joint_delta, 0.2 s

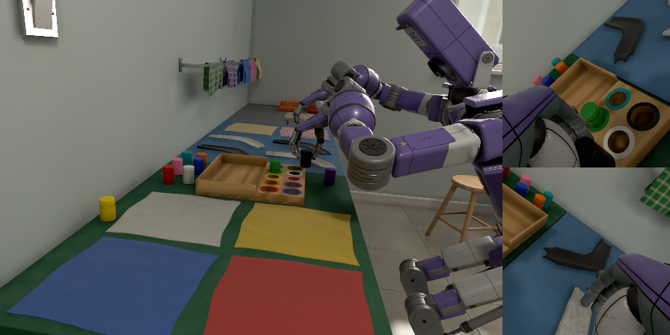R joints 125 61 -70 109 70 -80 41, 580 -240 143, 0 0 -100, 99 10 0, 50, tips 15 14 124, 21 79 126, 4 79 125, -12 80 122. L joints 110 31 -59 117 49 -102 62, 542 52 101, -1 1 -100, -99 12 1, 28, tips 15 -26 124, 21 -69 125, 4 -68 125, -12 -64 122. Torso joints 238. Base. Camera 420 1154 385, 25 -92 -29, -96 -27 6

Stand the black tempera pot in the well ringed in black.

R501500501499502499499499t500500500i500500500m500500500r500500500 L519433478427482522485485t501488497i499509498m501503499r500500500 T499
